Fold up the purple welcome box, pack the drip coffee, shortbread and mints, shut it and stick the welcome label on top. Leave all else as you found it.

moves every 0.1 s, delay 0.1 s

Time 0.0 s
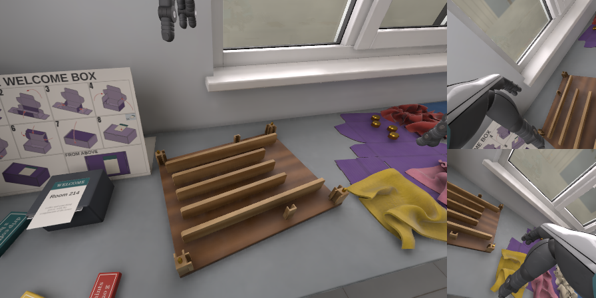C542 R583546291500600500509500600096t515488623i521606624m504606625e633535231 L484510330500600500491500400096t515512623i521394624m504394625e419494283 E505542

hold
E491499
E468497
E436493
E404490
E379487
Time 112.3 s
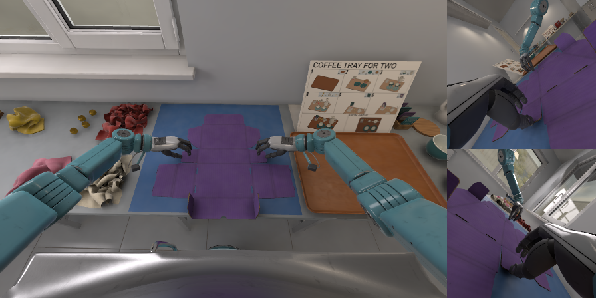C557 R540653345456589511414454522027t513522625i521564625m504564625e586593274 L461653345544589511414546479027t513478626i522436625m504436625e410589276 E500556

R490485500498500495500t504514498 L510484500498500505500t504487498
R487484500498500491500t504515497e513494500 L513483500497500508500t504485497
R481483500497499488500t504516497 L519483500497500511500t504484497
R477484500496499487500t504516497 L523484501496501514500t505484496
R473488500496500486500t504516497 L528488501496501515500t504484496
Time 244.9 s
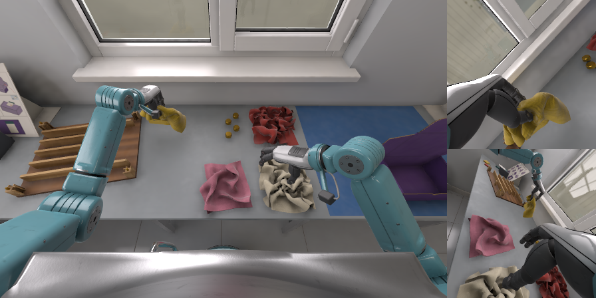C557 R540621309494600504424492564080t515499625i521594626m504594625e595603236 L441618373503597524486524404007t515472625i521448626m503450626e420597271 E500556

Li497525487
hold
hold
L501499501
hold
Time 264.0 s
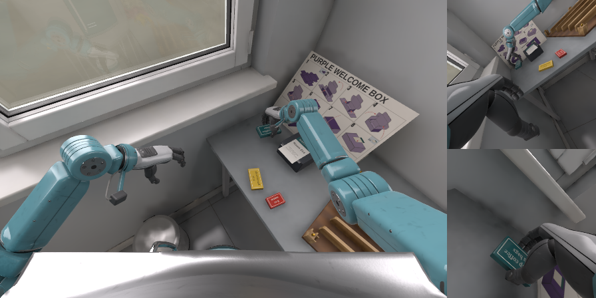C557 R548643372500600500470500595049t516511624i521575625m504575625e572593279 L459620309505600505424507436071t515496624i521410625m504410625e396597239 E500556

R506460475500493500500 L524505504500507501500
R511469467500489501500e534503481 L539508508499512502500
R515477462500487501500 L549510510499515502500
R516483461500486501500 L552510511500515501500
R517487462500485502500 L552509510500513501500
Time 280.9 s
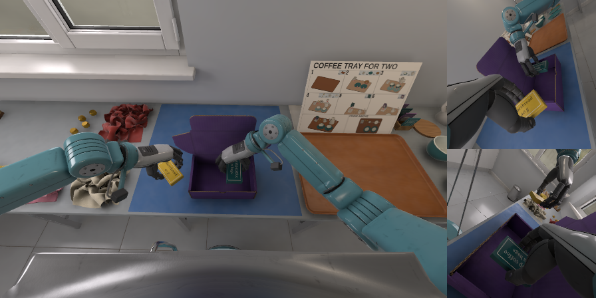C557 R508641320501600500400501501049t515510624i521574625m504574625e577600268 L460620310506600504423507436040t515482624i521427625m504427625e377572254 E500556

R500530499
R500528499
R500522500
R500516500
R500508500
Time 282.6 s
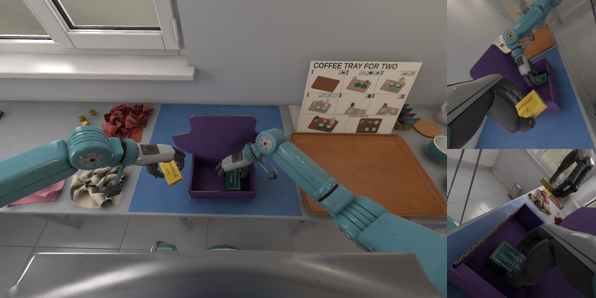C557 R508649320501600500400501501056t515507624i521577625m504577625e576601267 L461621310506600503413506452040t515482624i521427625m504427625e378571257 E500556

R513451496500506501500t500498500 L505503501500511500500
R531464490500513501500t500502500 L505503502499510500500
R545475485500519502500e538502469 L505503502499509501500
R551482483500521503500e540501459 L506503502500509501500
R552486483500522503500 L506503502500508501500
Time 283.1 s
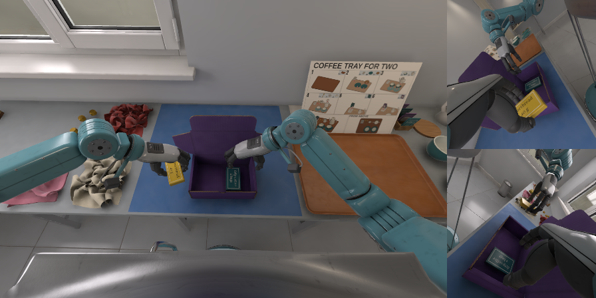C557 R522625315498600502402498522071t515504624i521589625m504589625e593599258 L463623311505600502404505471040t515482624i521427625m504427625e381572262 E500556

R553488483500522503500 L506503502500508501500
R546491485500519502500 L513505505500511501500
R533494489500514501500 L525509509499515502500
R519498495500508501500 L537512514499515503500
R508500499 L545514517500511503500
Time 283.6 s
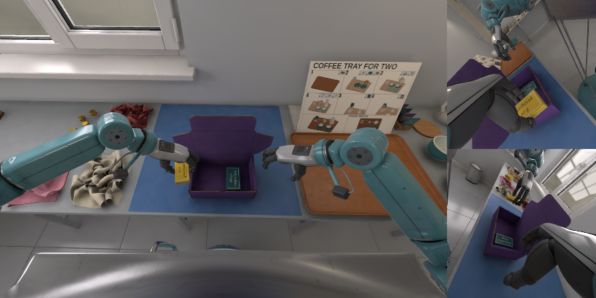C557 R543620308495600504414493551070t515504624i521589625m504589625e607595241 L470626313503600500401503489040t515482624i521427625m504427625e388576270 E500556

L544517515501507502500
L537520511
L524516507
L510508503500500500500
L502502500
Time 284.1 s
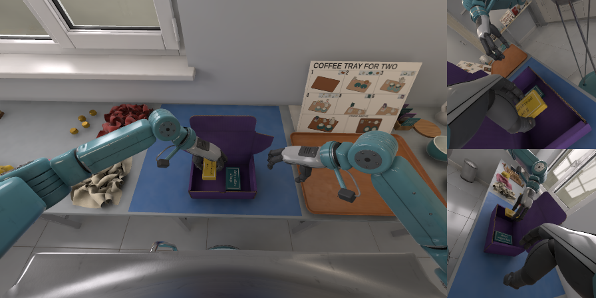C557 R545620308494600504416493553070t515504624i521589625m504589625e608594239 L489634320500600500400500501040t515482624i521427625m504427625e408583281 E500556

hold
hold
L499511500
L499523500500499500500
L500529500
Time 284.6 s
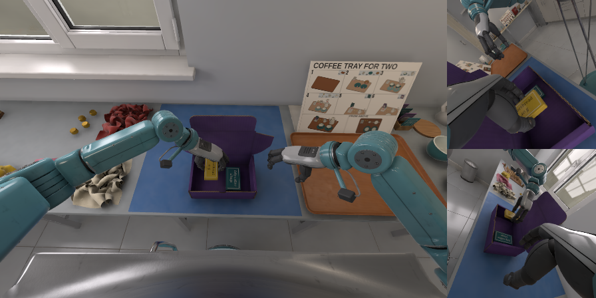C557 R545620308494600504416493553070t515504624i521589625m504589625e608594239 L490637320500600500400500501040t515482624i521427625m504427625e409584281 E500556

L500530500
L500530500
L500528500
L500522500
L500516500
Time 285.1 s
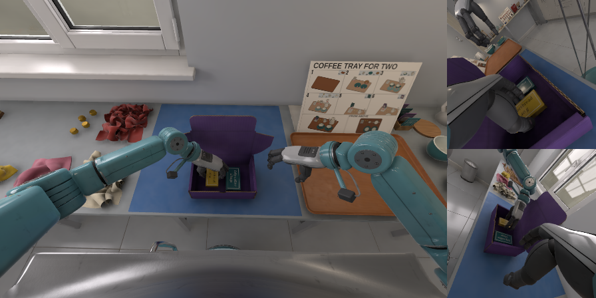C557 R545620308494600504416493553070t515504624i521589625m504589625e608594239 L490652320500600500400500500040t515482624i521427625m504427625e413589278 E500556

L500508500
hold
hold
hold
R498500500500502500500 Lt500488498i500508499m501504499
R497500500500503500500 L500498500t500496500i500503500m500502500
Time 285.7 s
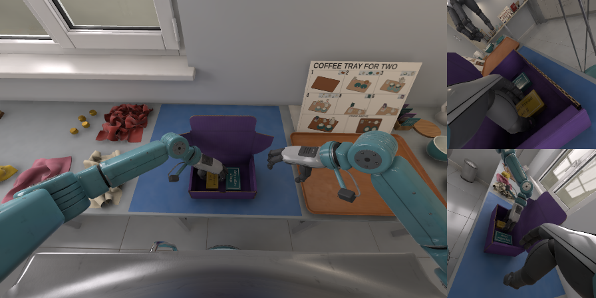C557 R545620308494600504415493553070t515504624i521589625m504589625e608594239 L490657320500600500400500500040t515482624i521427625m504427625e415590277 E500556

R496500500500503500500 L500497500t500501500i500499500m500499500
R496500500 L500493500t500501500i500499500
R495500500500502500500 L500477500t500501500i500498500m500498500
R496500500500503500500 L500460500t500502500i500498500m500497500e486485508
R496500500 L500451500t500505500i500494500m500494500
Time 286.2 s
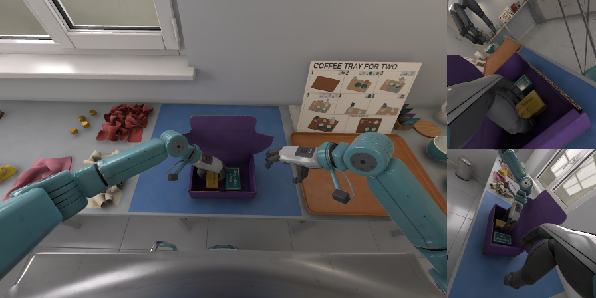C557 R543620308494600504418493557070t515504624i521589625m504589625e607595239 L490652320500600500400500500044t515484624i521425626m504425625e413589278 E500556

R496501500500502500500 L498451499500499500500t500506500i500492500m500492500
R496501501500503500500 L489456496500493499500m500494500
R495500500500503500500 L478462492500486498500t500502500
R495500500500503500500 L467471487500479498500
R496500500 L460479484500474498500
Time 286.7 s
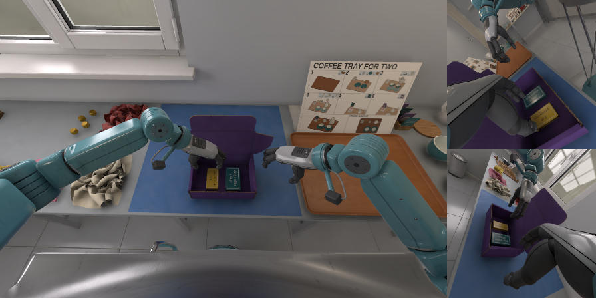C557 R541620308494600504421493561070t515504624i521589625m504589625e604597239 L485628318501600501401501490058t515490624i521417626m504417626e401581278 E500556

R497500500500502500500 L458487483500472497500
R497500500 L458492483501472497500
L462496485501475498500
R498500500500501500500 L469498487500480498500
L483499493500489499500
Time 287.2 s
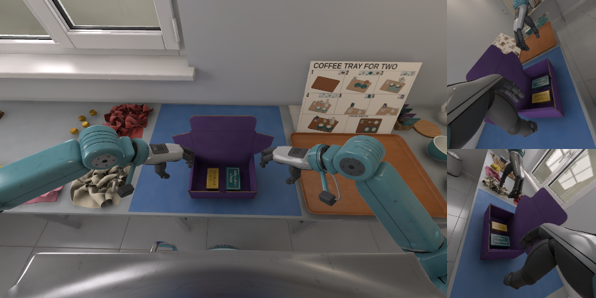C557 R540620308494600504423493563070t515504624i521589625m504589625e603598239 L464621310505600504417506444058t515490624i521417626m504417625e380574258 E500556

L494500498500496500500
hold
hold
hold
B500502500
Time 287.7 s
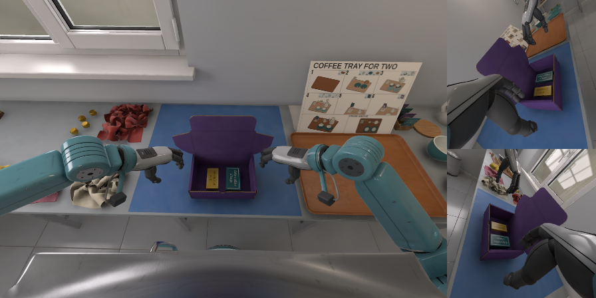C557 R539620308494600504424493564070t515504624i521589625m504589625e603598239 L459620308505600505424507436058t515490624i521417626m504417626e376571253 E500556

B500505500
B500509500
B500513500
B500517500
B500521500
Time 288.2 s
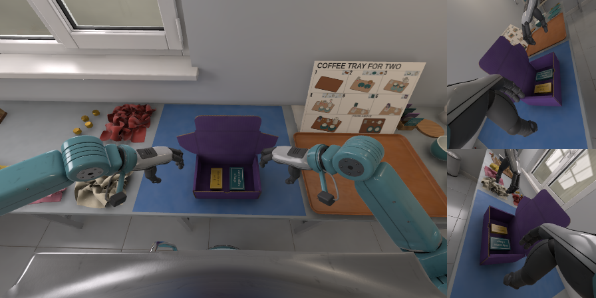C557 R539620308494600504424493564070t515504624i521589625m504589625e603598239 L459620308505600505423507436058t515490624i521417626m504417626e377571253 E500556

B500524500
B500528499
B500531499
B500535500
B500538500
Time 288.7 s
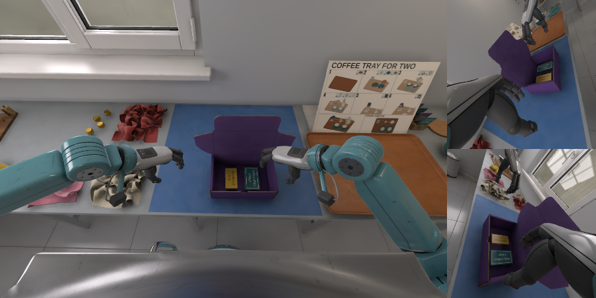C557 R539620308494600504424493564070t515504624i521589625m504589625e604598239 L459620308505600505423507436058t515490624i521417626m504417625e378571253 E500556

B500541500
B500544500
B500547499
B500550499
B500553500
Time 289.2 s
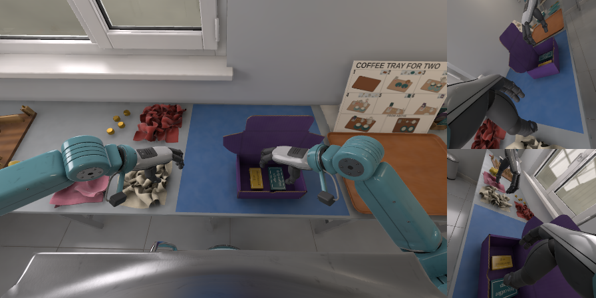C557 R539620308494600504424493564070t515504624i521589625m504589625e605598239 L459620308505600505423507436058t515490624i521417626m504417625e379571253 E500556

B501556500
B501558499
B500560499
B500562500
B500564500
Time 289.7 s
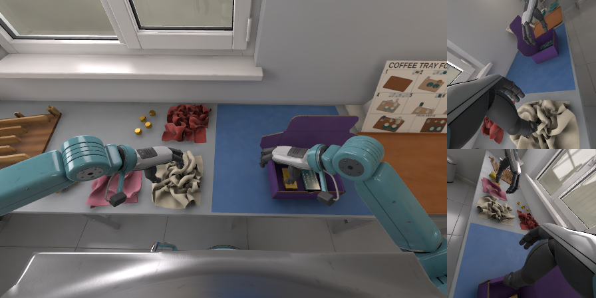C557 R539620308494600504424493564070t515504624i521589625m504589625e606598239 L459620308505600505423507436058t515490624i521417626m504417626e380571253 E500556

B500566499
B500567499
B500569500
B500570500
B500571499
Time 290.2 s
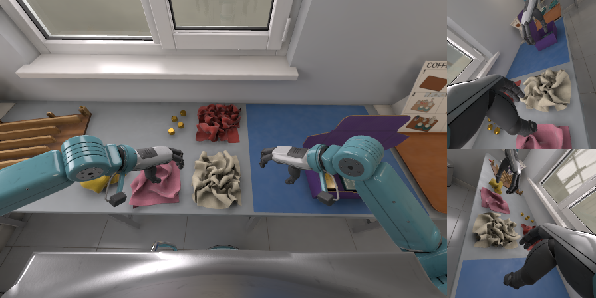C557 R539620308494600504424493564070t515504624i521589625m504589625e602598239 L459620308505600505423507436058t515490624i521417626m504417626e376571253 E500556

L500500500 B500572499
B501573499
R500500500 B501573499
B500573500
B500574500
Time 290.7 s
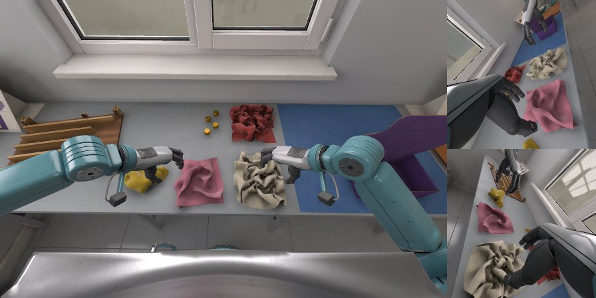C557 R539620308494600504424493564070t515504624i521589625m504589625e603598239 L459620308505600505423507436058t515490624i521417626m504417626e376571253 E500556

B500574499
B500573499
B500572499
B500572500
B500571500
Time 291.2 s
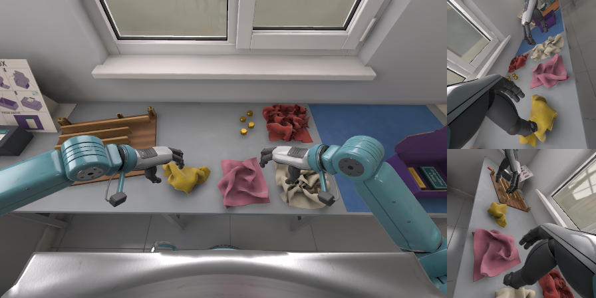C557 R539620308495600504424493564070t515504624i521589625m504589625e607598239 L459620308505600505423507436058t515490624i521417626m504417626e380571253 E500556

B500570499
B500568499
B500567499
B501565500
B501563500
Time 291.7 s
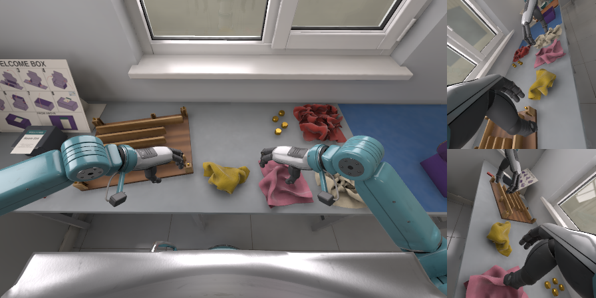C557 R539620308495600504424493564070t515504624i521589625m504589625e603598239 L459620308505600505423507436058t515490624i521417626m504417626e376571253 E500556

B500561499
B500559499
B500557500
B500555500
B500552499
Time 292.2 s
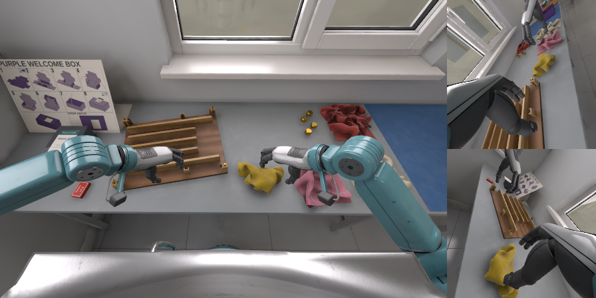C557 R539620308495600504424493564070t515504624i521589625m504589625e606598239 L459620308505600505423507436058t515490624i521417626m504417626e380571253 E500556

B500549499
B500546500
B500543500
B500540500
B500537500
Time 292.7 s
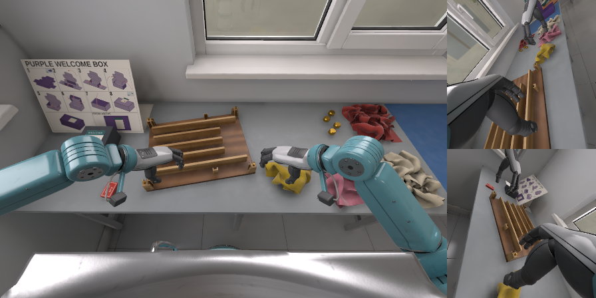C557 R539620308495600504424493564070t515504624i521589625m504589625e603598239 L459620308505600505423507436058t515490624i521417626m504417625e377571253 E500556

B500533500
B500529499
B500526499
B500523500
B500519500
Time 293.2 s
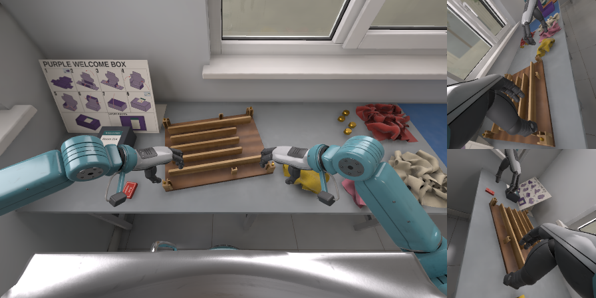C557 R539620308495600504424493564070t515504624i521589625m504589625e603598239 L459620308505600505423507436058t515490624i521417626m504417626e376571253 E500556

B500516500
B500512500
B500508500
hold
hold
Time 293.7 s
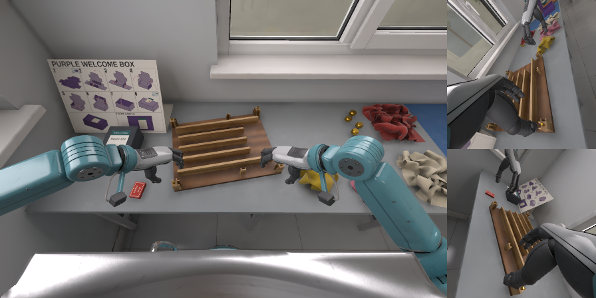C557 R539620308495600504424493564070t515504624i521589625m504589625e603598239 L460620308505600505423507436058t515490624i521417626m504417626e377571253 E500556

hold
L486501500500510501500t500503500i500496500m500497500
L470503500499519502500
L459507502499525502500t500503500i500497500
L455511502499528502500
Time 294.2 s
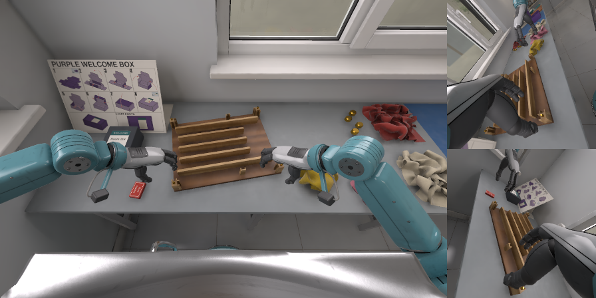C557 R539620308494600504424493564070t515504624i521589625m504589625e603598239 L449622308503600503410504456064t515492624i521413626m504414625e372563252 E500556

L453515502499529502500
L454519502499530502500
L459526501499528501500
L465532501499524501500
L472534500500519502500
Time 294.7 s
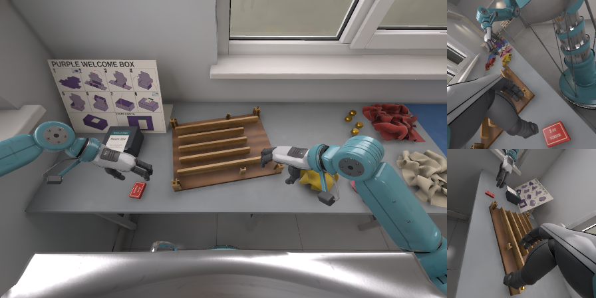C557 R539620308495600504424493564070t515504624i521589625m504589625e603598239 L427632309502600500400502500064t515493624i521413626m504414625e372561252 E500556

L480532500500514502500
L489520499500508501500
L496507500
L500501500
hold
